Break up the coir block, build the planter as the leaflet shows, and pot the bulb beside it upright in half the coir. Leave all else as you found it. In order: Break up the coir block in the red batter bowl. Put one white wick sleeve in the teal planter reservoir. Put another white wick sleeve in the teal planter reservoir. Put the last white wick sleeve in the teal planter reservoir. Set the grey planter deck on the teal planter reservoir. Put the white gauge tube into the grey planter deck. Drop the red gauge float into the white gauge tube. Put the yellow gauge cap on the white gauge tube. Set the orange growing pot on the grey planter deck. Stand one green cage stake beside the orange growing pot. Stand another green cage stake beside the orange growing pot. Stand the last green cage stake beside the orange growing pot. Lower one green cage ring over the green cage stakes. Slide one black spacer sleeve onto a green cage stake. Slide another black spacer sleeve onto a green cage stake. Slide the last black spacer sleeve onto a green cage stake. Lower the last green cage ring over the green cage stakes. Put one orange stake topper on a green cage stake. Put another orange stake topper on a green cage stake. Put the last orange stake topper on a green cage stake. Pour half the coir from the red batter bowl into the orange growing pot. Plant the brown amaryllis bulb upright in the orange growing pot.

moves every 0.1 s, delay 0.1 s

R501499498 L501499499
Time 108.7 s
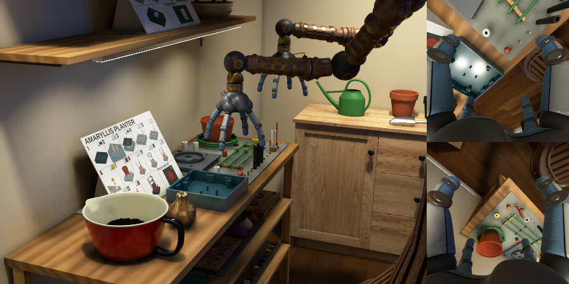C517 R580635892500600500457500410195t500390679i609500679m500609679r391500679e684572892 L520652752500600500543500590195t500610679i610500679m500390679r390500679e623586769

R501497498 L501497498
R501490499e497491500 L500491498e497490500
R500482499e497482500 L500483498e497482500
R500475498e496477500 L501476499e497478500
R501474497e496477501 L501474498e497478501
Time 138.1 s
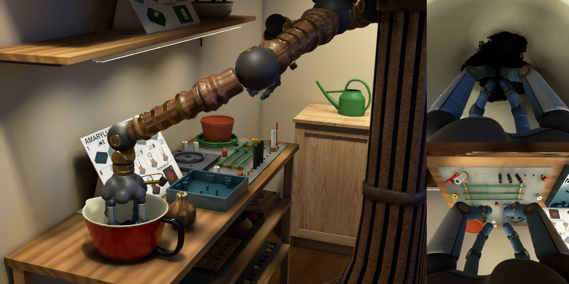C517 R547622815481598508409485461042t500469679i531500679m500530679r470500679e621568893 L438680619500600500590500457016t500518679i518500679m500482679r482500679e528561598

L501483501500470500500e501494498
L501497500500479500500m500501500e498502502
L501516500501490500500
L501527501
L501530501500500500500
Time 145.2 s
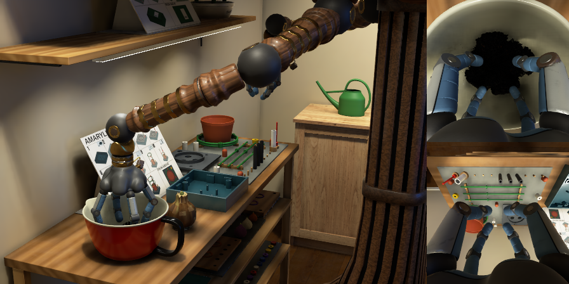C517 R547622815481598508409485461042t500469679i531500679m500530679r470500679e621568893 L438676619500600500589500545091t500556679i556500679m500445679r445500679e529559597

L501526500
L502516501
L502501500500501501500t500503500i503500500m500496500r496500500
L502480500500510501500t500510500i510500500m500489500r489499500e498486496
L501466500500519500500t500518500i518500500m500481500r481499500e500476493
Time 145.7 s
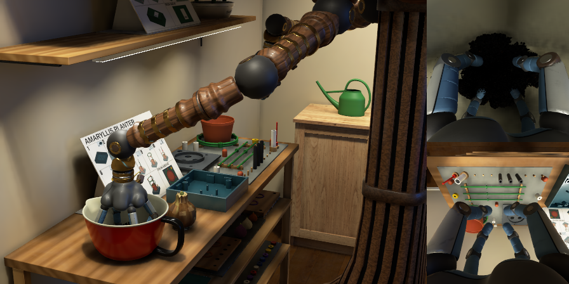C517 R547622815481598508409485461042t500469679i531500679m500530679r470500679e621568893 L438687619500600500589500546092t500556679i556500679m500444679r445500678e529566600

L501475500500518500500t500516500i517500500m500479500r479499500
L502495500500512500500t500509500i510500500m500489500r489500500
L501515501500506500500t500502500i503500500m500497500r497500500
L500526501m500502500
L501520500r502500500
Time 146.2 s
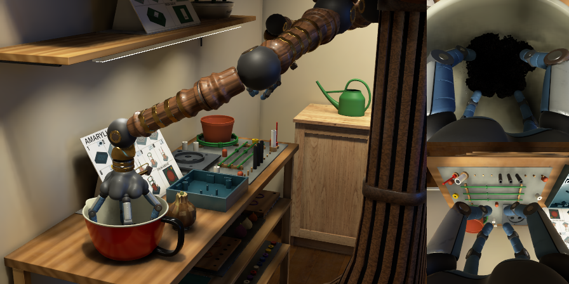C517 R548622815481598508409485461042t500469679i531500679m500530679r470500679e621568893 L438679619499600500597501522130t500574679i574500679m500424679r424500679e529562598

L502504500500503500500
L502484500500519500500r501501500e496489498
L501471500500535500500m500497500e499479494
L501476499500534500500i501501500e499484496
L501493500500525499500i501500500m500499500e496496502
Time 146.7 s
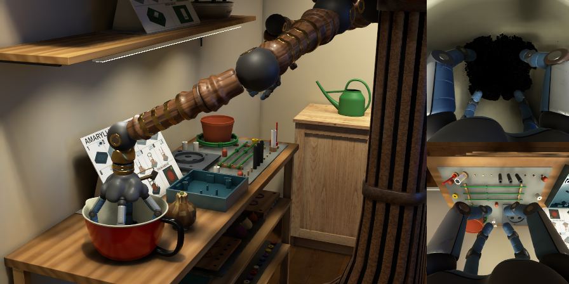C517 R547622815481598508409485461042t500469679i531500679m500530679r470500679e621568893 L438680619499600500600501494127t500574679i573500679m500427679r426500679e529560597

L502515501500514499500e493511508
L501528501e494520511
L501520500e496515508
L501503500500502501500r500499500e499503502
L501484500500519501500e500490497
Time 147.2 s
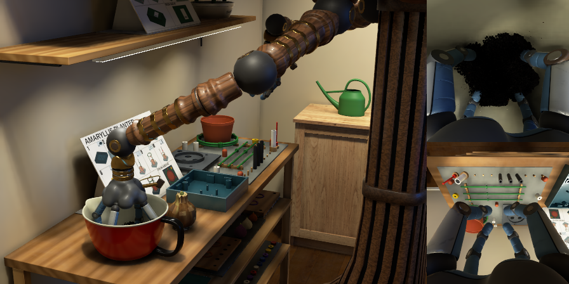C517 R547622815481598508409485461042t500469679i531500679m500530679r470500679e621568893 L438686619500600500595500470126t500574679i574500679m500428679r428501679e527564600

L501471501500535500500e500482495
L501477500500534500500e499486497
L501493500500525500500
L501514501500513500500
L501528501500504500500
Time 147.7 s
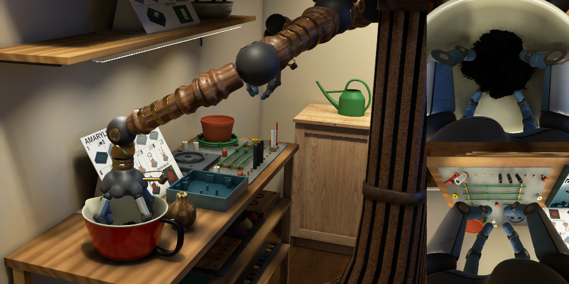C517 R548622815481598508409485461042t500469679i531500679m500530679r470500679e621567893 L438678619500600500570500429128t500574679i574500679m500426679r427500679e528558597

L502521500
L501503500
L501480500r498501500e498487497
L501462500r497501500e500475492
L502454500r499501500e502473491
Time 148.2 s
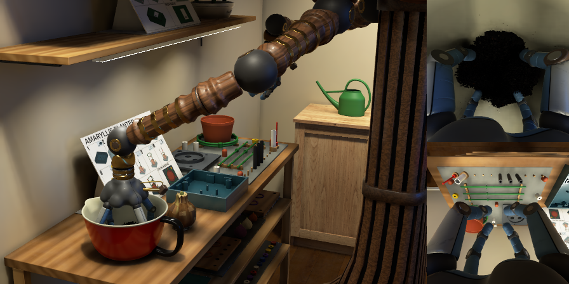C517 R547622815481598508409485461042t500469679i531500679m500530679r470500679e621568893 L438683619500600500567500426127t500574679i574500679m500427679r427500679e528561599

L502453501e503474492
L502453501e503474493
L501457500e502476495
L501473500
hold
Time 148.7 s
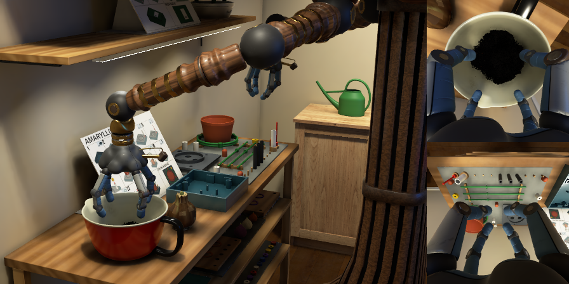C517 R548622815481598508409485461042t500469679i531500679m500530679r470500679e621568893 L438658619499600500568500426128t500574679i574500679m500426679r426500679e531545593

R501500500
hold
hold
hold
L501518500500481500500t500506500i505500500m500495500r495500500
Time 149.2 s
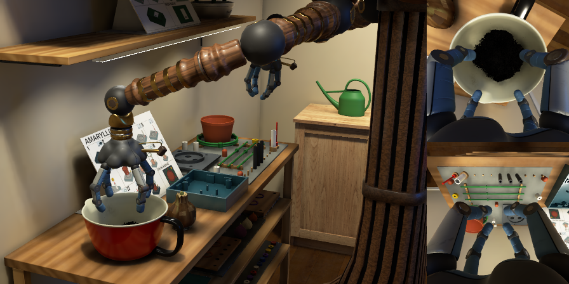C517 R547622815481598508409485461042t500469679i531500679m500530679r470500679e621568893 L438657619500600500568500426128t500574679i574500679m500426679r426500679e531544593

L501538499500462500500t500508500i508500500m500492500r492500500e492526509
L501546500500458500500e492530511
L500543500499463500500e493530512
L502541500499478500500e491528513
L503535500500492501500t500501500e493524511
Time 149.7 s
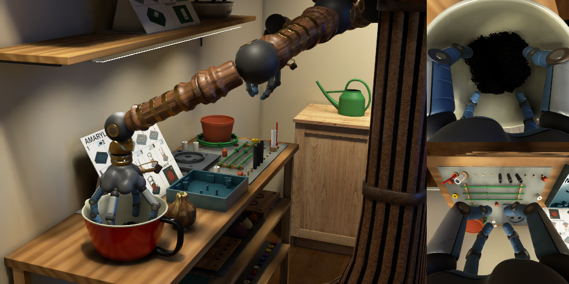C517 R547622815481598508409485461042t500469679i531500679m500530679r470500679e621568893 L438675619501600500597499475143t500581679i581500679m500419679r419500679e528556597

L502519500
L501504500500503501500m500497500r496499500
L501489500500513500500i504500500r494499500
L500478500500521500500i505501500m500497500r493499500
L501483500500519500500i505501499
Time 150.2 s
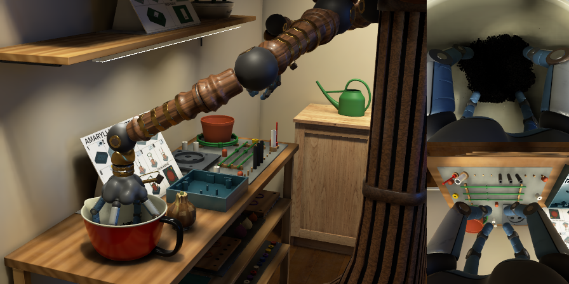C517 R547622815481598508409485461042t500469679i531500679m500530679r470500679e621568893 L438681619500600500596500471144t500582679i580500679m500418679r419500679e528561599

L502497500500512500500i501500500m500500499
L502512501500506500500m500501500r501500500
L501519501i499500500e492512509
L501514500
L501504500500503500500m500499500
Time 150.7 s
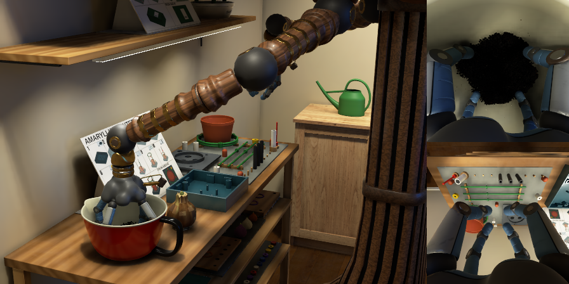C517 R548622815480598508409485461042t500469679i531500679m500530679r470500679e621568893 L438683619500600500590500456144t500582679i579500679m500419679r420500679e527562599

L501492500500516500500i505500499
L501481500500530500500r494499499
L501481500500532500500i505500499e498488498
L502491501500526500500i502500500e496494501
L502508501500515500500i500500501r500499500e496507505
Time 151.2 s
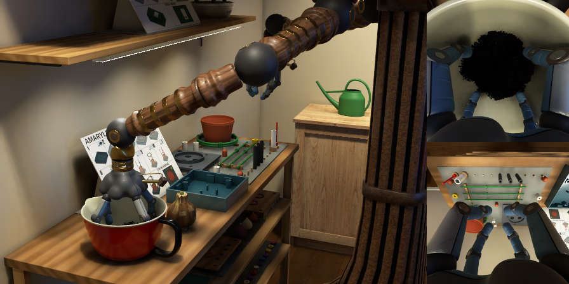C517 R547622815481598508409485461042t500469679i531500679m500530679r470500679e621568893 L438679619500600500565500424144t500582679i583500678m500418679r417500679e528558598

L501521501r501500500e494516509
L501518500
L501505501500501500500
L501489501500509500500i505500499r495501500
L501478500500518500500i506501499r494501500
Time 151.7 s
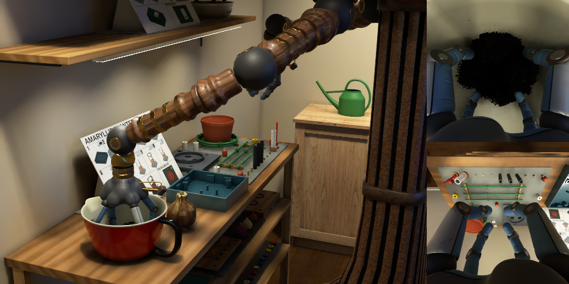C517 R547622815481598508409485461042t500469679i531500679m500530679r470500679e621568893 L438684619500600500555500417142t500582679i578499680m500420679r422500679e527561599

L502483500499516500500r494500500
L502498501500510500500i501500500r497500500
L501513501500505500500i499500500r500499500e494509507
L501520500r502500500e492512509
L501514500
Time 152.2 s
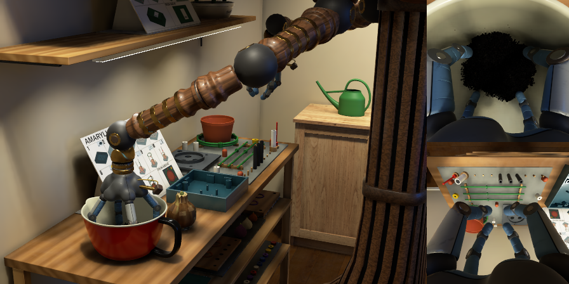C517 R548622815480598508409485461042t500469679i531500679m500530679r470500679e621568893 L438681619500600500536500407144t500582679i582500679m500418679r418500679e527559598

L501504501500501500500
L502489501500511500500i505500500r494500500
L502478501500520500500r493500499
L501483500500519500500i505501500r494499499
L501498500500512500500i501500500r499500500
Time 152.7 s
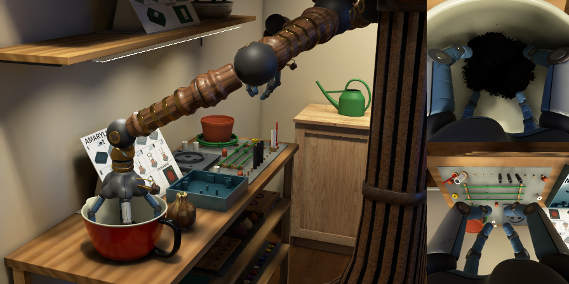C517 R547622815481598508409485460042t500469679i531500679m500530679r470500679e621568893 L438679619500600500517500402144t500582679i582500679m500418679r417500679e528558598

L502513501500505500500i499500500r501500500
L501520500e493513509
L501515500
L501503501500498500500i503501499
L502485500500488500500i505501499r494500500
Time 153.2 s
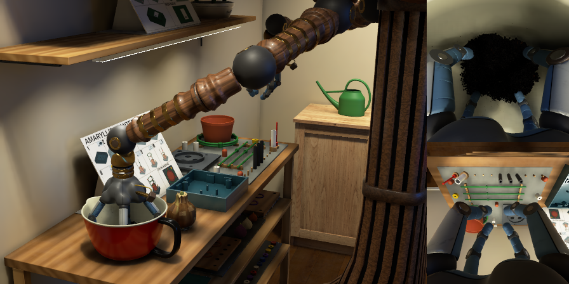C517 R547622815481598508409485461042t500469679i531500679m500530679r470500679e621567893 L438684619499600500510500401143t500581679i578500679m500419679r423500679e527561599

L501467500500477500500r494501500
L501456500500472500500r495501500e502474492
L502455501500472500500i501500500r499500500e501472493
L502455501500472499500i499500500r501500500e503475494
L501459501501474499500e502479496
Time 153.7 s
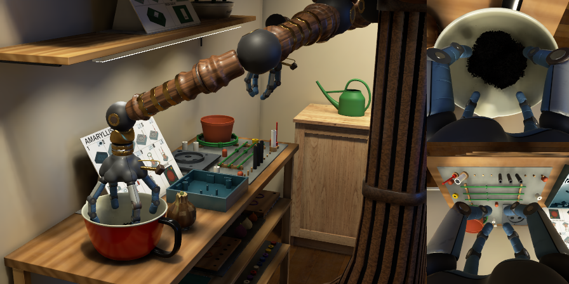C517 R547622815481598508409485461042t500469679i531500679m500530679r470500679e621568893 L438665619499600499552500415144t500582679i583500679m500418679r417500679e529550595

L501475500501484499500
hold
L501500500500500500500
hold
hold
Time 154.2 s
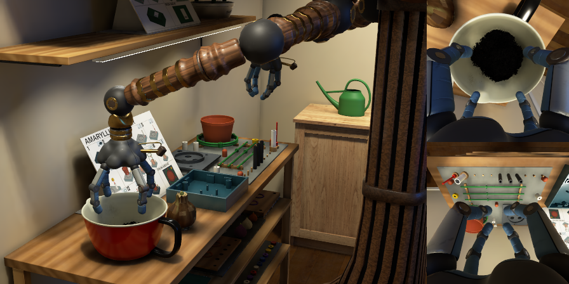C517 R547622815481598508409485461042t500469679i531500679m500530679r470500679e621567893 L438657619500600500568500427144t500582679i582500678m500418679r418500679e530544593

L502509501500518500500t500501500i501500500m500499500
L502520501500536500500e493514506
L501525501500542500500e493516507
L500523500500541501500e494516506
L501523501500541501500e493516507
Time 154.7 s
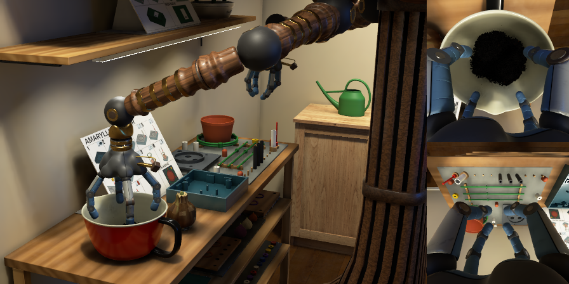C517 R547622815481598508409485461042t500469679i531500679m500530679r470500679e621568893 L438666619500600500523500403145t500583679i583500679m500418679r418500679e529548595

L502523501500539500500e493516508
L501524501499530501500
L502526501499519501500
L501524500500506500500
L501521500500494500500
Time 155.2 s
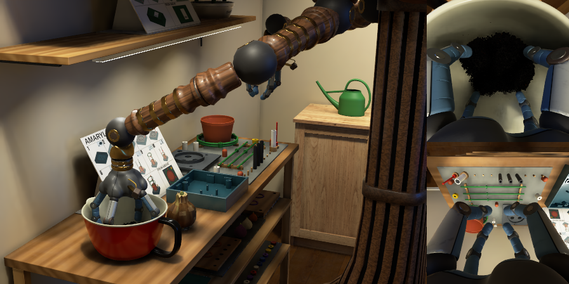C517 R547622815481598508409485461042t500469679i531500679m500530679r470500679e621568893 L438680619500600500468500405146t500583679i583500679m500418679r418500679e527557598

L501512501500481501500r498500500e495510506
L502505501500471501500e497504503
L502502500499466500500i504499500r493501499e497504503
L501502501500465500500i506498500r492502499
L501501501500465500500t500502500i507498500m499496500r491502499e499503502
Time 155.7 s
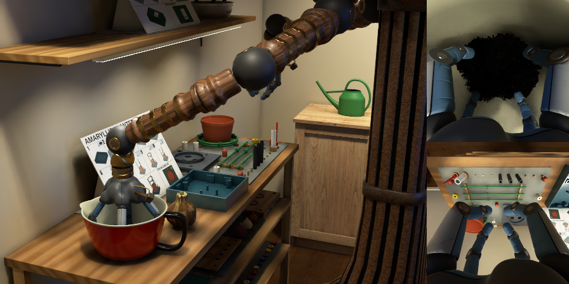C517 R548622815481598508409485461042t500469679i531500679m500530679r470500679e621568893 L438684619500600500512500401142t500581679i578501679m501420679r423499680e526561600

L502501500500465500500i508498499r490502498
L502501501500465500500t500503500i509498499r489502498
L502501501500465500500i510498499m499495499r488503498e499503502
L502501501499466500500t500504500i511498499m500495499r487503498
L501501501499466500500i512498499r486503498
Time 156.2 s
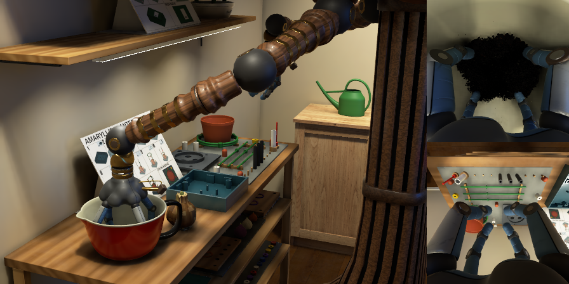C517 R547622815481598508409485461042t500469679i531500679m500530679r470500679e621568893 L438684619500600500569500428142t500581679i578500679m499419679r423499679e527563600

L501501500500465500500i512498498m500494499r485502498e499503502
L501501500500468500500t500505500i513498498r484502498
L502501501499480500500i514499498m501493499r483502498
L502498501500494500500i515499498r482502498
L501483501500508500500t500506500i516499498
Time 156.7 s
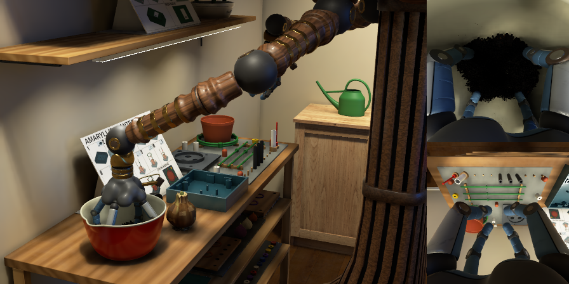C517 R547622815481598508409485461042t500469679i531500679m500530679r470500679e621568893 L438684619500600500595500468142t500581679i578500680m499419679r422500679e527563599

L501466501499518500500m501493499r482502497e502477493
L502456501500522500500t500502500i515500497m501495499e500471492
L502454500500522500500t500498500i509501498m500501500r491499498e503473492
L502456500500522500500t500497500i500501500m500504501r506498501e501475494
L501460501500521500500t500497500i491501501r512498502e500477496
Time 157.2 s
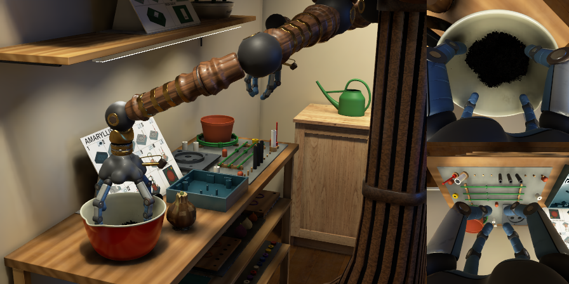C517 R547622815481598508409485461042t500469679i531500679m500530679r470500679e621568893 L438665619500600500578500438152t500585679i594499677m500413678r404502677e530552595

L501475500500513500500i489501502r512499502
hold
Lr504500500
Li498500500r502500500
hold
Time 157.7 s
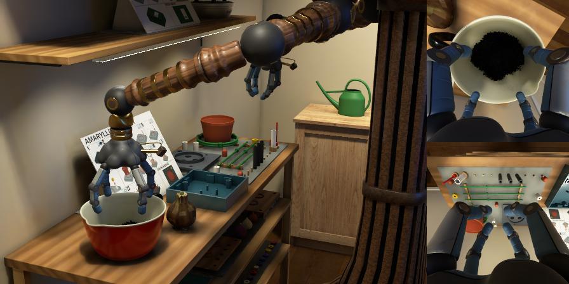C517 R547622815481598508409485461042t500469679i531500679m500530679r470500679e621568893 L438657619500600500567500426147t500583679i584500679m500417679r416500679e531545593

hold
L503516500500481500500t500497500i497500500m500504500r503500500
L504534500500462500500t500492500i487500500m500513500r514500500e495525507
L504542500500457500500t500499500i498500500m500501500r502500500e494528509
L504540499500462500500t500495500i491500500m500509500r509500500e495526509
L501536500500477500500t500502500i504500500m500496500r495500500e494526511
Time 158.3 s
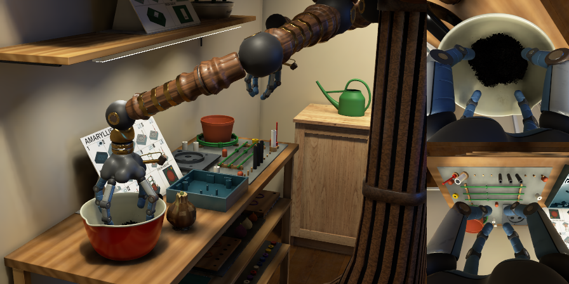C517 R547622815481598508409485461042t500469679i531500679m500530679r470500679e621568893 L439669619500600500593500463134t500578679i575500679m500424679r425500679e530553595

L498531501500492501500e491523512
L494524502
L491518502
L493509501499500500500
L498505501500503500500i504500500r495499500
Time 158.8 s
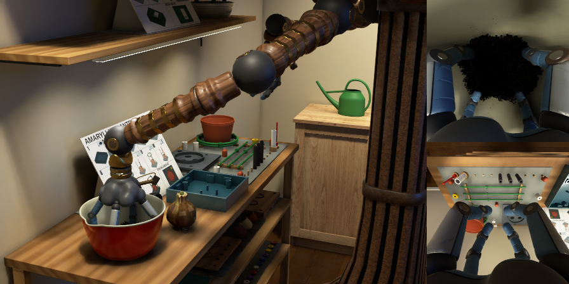C517 R548622815480598508409485461042t500469679i531500679m500530679r470500679e621568893 L436685619500600500599500484136t500579679i577500679m500424679r424500679e526564601

L502498500500519500500m499495500
L505492500500536500500i506500500m500494500r493499500e500491497
L506487500500544500500i507501499m500495499r492499499
L507484500500545500500m500496499r493500499
L508483500500544499500i505501499m500500499r494500499e501490496
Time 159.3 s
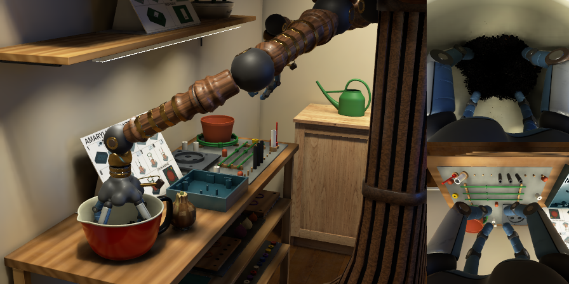C517 R547622815481598508409485461042t500469679i531500679m500530679r470500679e621568893 L436684620500600500586500450139t500579679i578499679m500420679r423500679e526561600

L507484501500543500500m500502500r499500500e501488496
L506488501500542500500r502500500e502492497
L505494500500537500500r504500501e498497500
L502508500500523500500i504502500e495507505
L498521500500508500500r502500500e493516510
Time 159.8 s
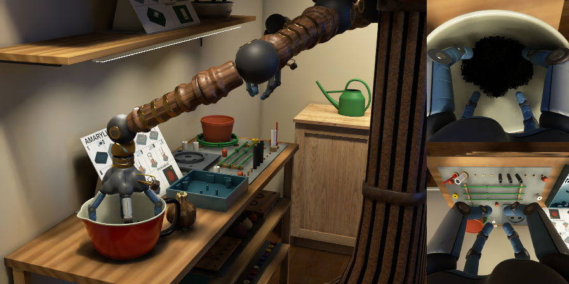C517 R547622815481598508409485461042t500469679i531500679m500530679r470500679e621568893 L439677620500600500515500401140t500580679i580499679m500420679r419500679e528556597

L494524499500501500500e489519514
L491519499i502501500
L493511499r496500500
L499504500500498500500i502500499r491500500
L506489501500490500500r490501500
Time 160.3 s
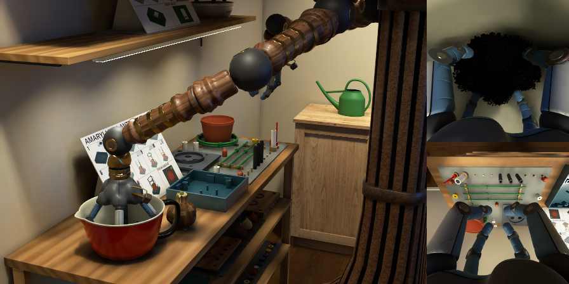C517 R548622815480598508409485461042t500469679i531500679m500530679r470500679e621567893 L435685619500600500508500400138t500578679i580501679m500421679r428500679e524563602

L511475502501482500500r489501499
L511478502501483500500
L508492502500488500500i504499500r500500499e500495498
L502508502500494500500r503500500e493505506
L497517500i504498500
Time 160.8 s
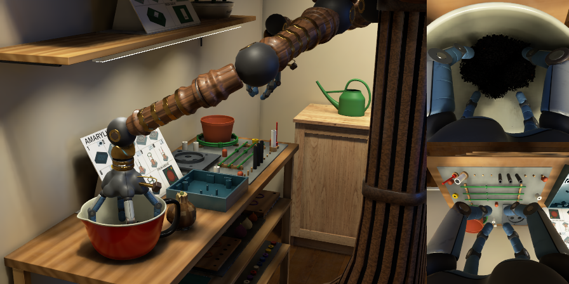C517 R548622815481598508409485461042t500469679i531500679m500530679r470500679e621568893 L439679620500600500531500405139t500580679i579501679m500421679r417500678e528558597

L493519498
L491515497
L494508497
L499504499500497500500r491500500
L503493502500482499500r489500500
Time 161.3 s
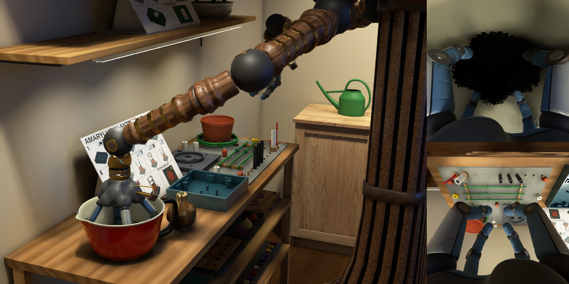C517 R548622815480598508409485461042t500469679i531500679m500530679r470500679e621568893 L436685619500600500532500405137t500578679i580499679m500421679r428500679e525563601

L506482505500467499500t500502500m500498500r488501500e502488495
L507476506500461500500r490501499e505485492
L508479506500463500500m500499500r498501499e504489494
L505497503500477500500r503500500e499501501
L500516499500491500500e495513508
